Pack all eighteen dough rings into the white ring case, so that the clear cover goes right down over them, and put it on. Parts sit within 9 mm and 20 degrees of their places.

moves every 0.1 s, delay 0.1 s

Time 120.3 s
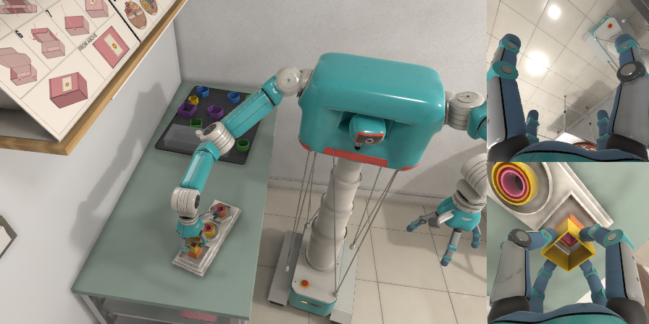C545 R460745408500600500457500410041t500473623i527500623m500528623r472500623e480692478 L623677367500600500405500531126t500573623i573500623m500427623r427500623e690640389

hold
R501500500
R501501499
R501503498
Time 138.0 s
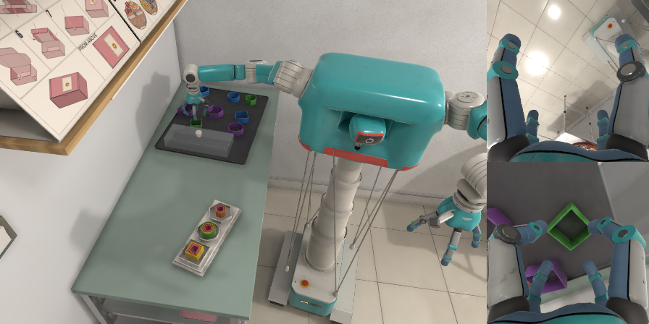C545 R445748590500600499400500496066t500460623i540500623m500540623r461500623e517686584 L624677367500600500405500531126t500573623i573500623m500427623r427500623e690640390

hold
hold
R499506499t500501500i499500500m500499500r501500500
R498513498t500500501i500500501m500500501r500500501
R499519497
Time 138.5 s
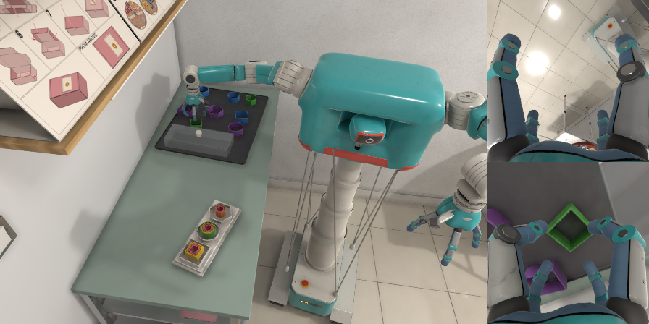C545 R444749590500600500400500496066t500460623i540500623m500540623r461500623e516687583 L624677367500600500405500531126t500573623i573500623m500427623r427500623e690640390

R500523498
R500520500
R500514501i500500499m500500499r500500499
R500507500
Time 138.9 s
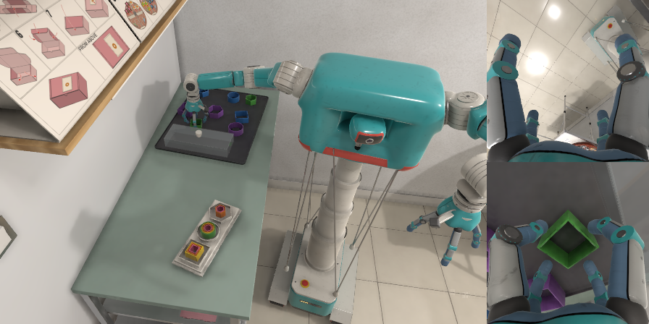C545 R444758590500600500400500496066t500460624i540500624m500540624r460500624e515691580 L624677367500600500405500531126t500573623i573500623m500427623r427500623e690640390

hold
hold
hold
Rt500509499i492500500m500492500r508500500
Rt500503499i498500500m500498500r502500500
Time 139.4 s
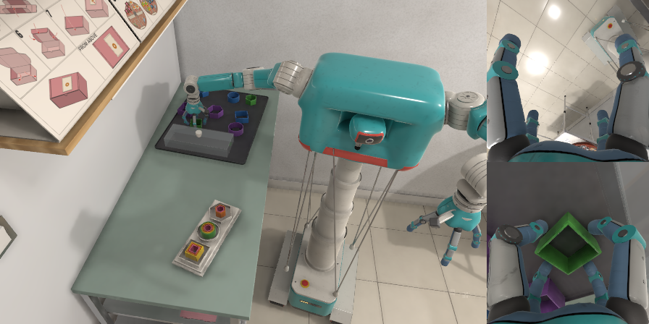C545 R444760589500600500400500496066t500460624i539500623m500540623r461500623e514692580 L624677367500600500405500531126t500573623i573500623m500427623r427500623e690640390

Rt500507499i491500499m500491499r509500499
Rt500505500i495500500m500495500r504500500
Rt500504500r504500500
R500498500t500501500i498500500m500498500
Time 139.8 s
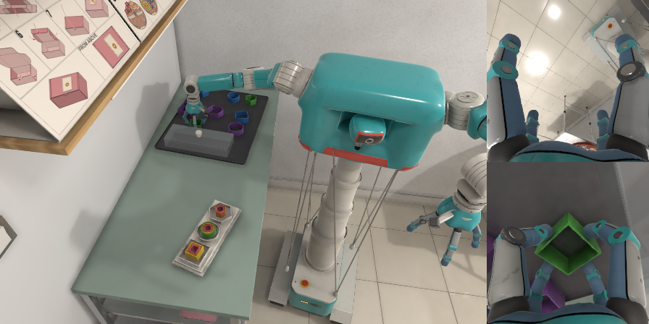C545 R444760589500600500400500496053t500467623i533500623m500534623r467500623e515692580 L624677367500600500405500531126t500573623i573500623m500427623r427500623e690640390

R500491500t500505498i491500498m500491498r509500498
R500482500t500510496i485500495m500484495r515500495
R500469501t500511497i483500495m500483495r517500495
R500459498r516500495
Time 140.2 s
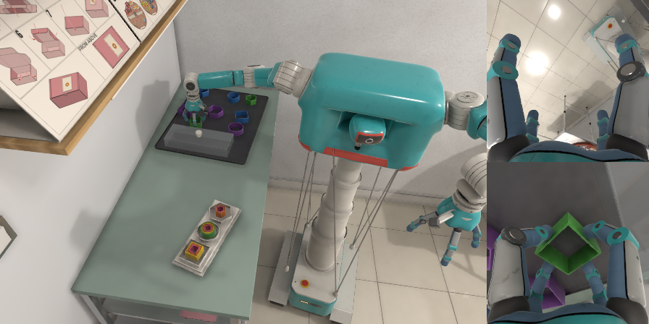C545 R444755589500600500400500496051t500468622i532500623m500532623r468500622e515691581 L623677367500600500405500531126t500573623i573500623m500427623r427500623e690640390

R501459485500498500500t500510497
R503465470500495500500e505498503
R504478458500493500500e503511496
R504490450500492500500
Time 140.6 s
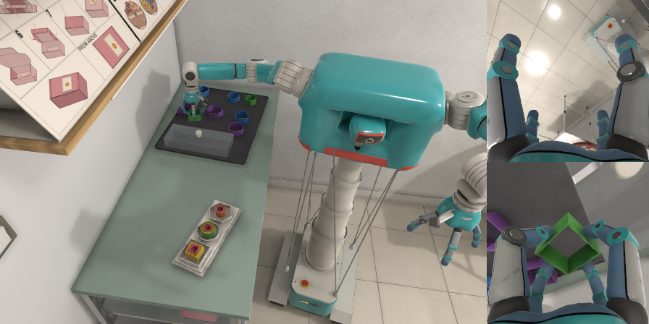C545 R445739580500600500400500491050t500468623i532500623m500532623r468500622e518686584 L624677367500600500405500531126t500573623i573500623m500427623r427500623e690640390

R505497448500491499500
R505499448500491499500
R504499447499491500500e489504493
R504499447499491500500
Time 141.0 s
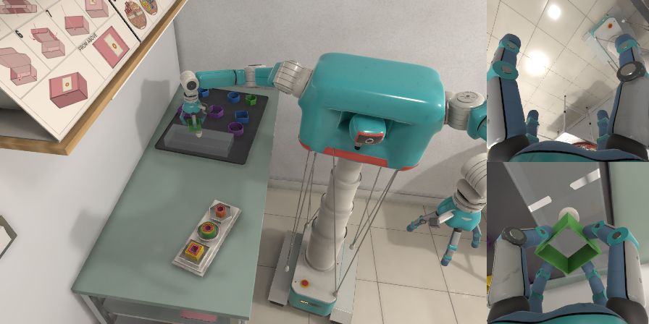C545 R447738557500600501403500477050t500468623i532500623m500532623r468500622e516690581 L624677367500600500405500531126t500573623i573500623m500427623r427500623e690640390

R505499447499491500500
R505499447499491500500
R505499447500491500500
R504499448500491500500
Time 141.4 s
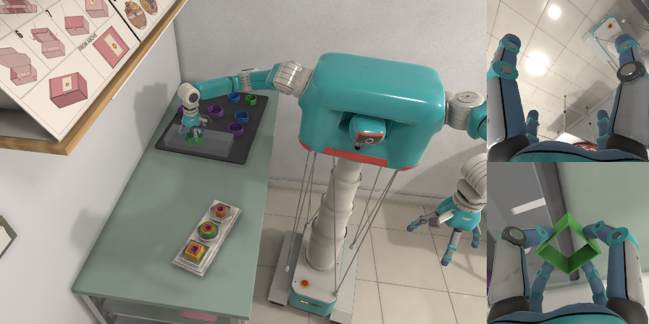C545 R449738534500600500407500464050t500468623i532500623m500532623r468500622e509693577 L624677367500600500405500531126t500573623i573500623m500427623r427500623e690640390

R504499447500490500500e473498482
R505499448500490499500e468487484
R505499448499491499500e469491479
R505498448499492500500
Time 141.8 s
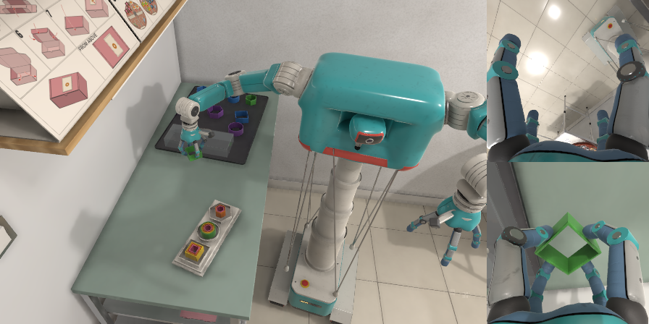C545 R451738510500600501413501451050t500468623i532500623m500532623r468500622e497692569 L624677367500600500405500531126t500573623i573500623m500427623r427500623e690640390

R505498447499491500500
R505499447500491500500
R505499448500491500500
R505498448499491500500
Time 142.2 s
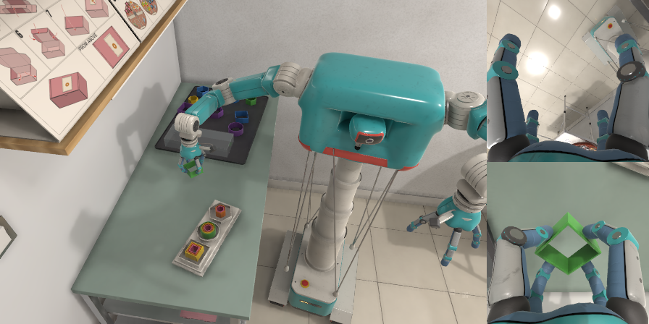C545 R453738487500600501420500440050t500468623i532500623m500532623r468500622e485693554 L624677367500600500405500531126t500573623i573500623m500427623r427500623e690640390

R505498447499491500500
R505499447499491500500e480495456
R505499448500490500500e482494455
R505498448500490500500
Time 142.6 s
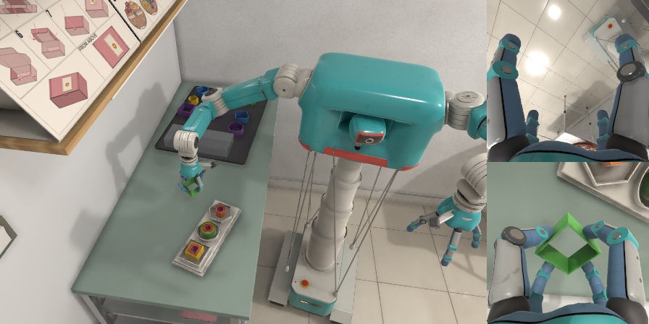C545 R455738463500600500429500429050t500468623i532500623m500532623r468500622e476693535 L623677367500600500405500531126t500573623i573500623m500427623r427500623e690640390

R506498447499491500500
R506498447499491500500
R505499448499491500500
R505499448499491500500 L500499501
